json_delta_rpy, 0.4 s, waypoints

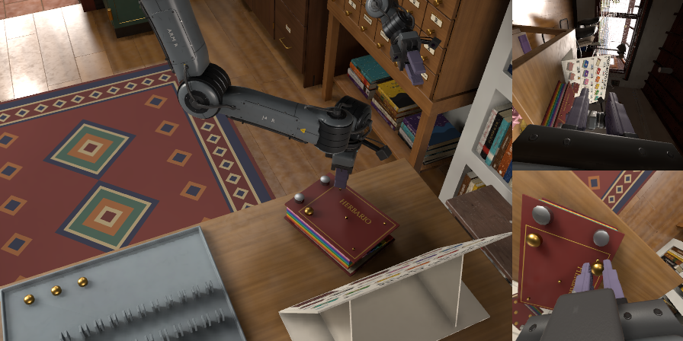R 415 -66 100, 0 -1 -100, -35 94 -1, 20. L 430 260 225, 68 -73 -8, -2 -13 99, 29. Base. Camera 801 -876 1081, -43 53 -73, 79 62 -2

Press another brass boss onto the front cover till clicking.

{"right": {"position": {"x": -0.2, "y": 0.2, "z": -7.1}, "grip": 0.00}, "left": {"rotation": {"roll": -0.2, "pitch": 0.0, "yaw": 0.0}}, "base": {"forward": -0.1, "left": 0.1, "turn_left": 0.0}}
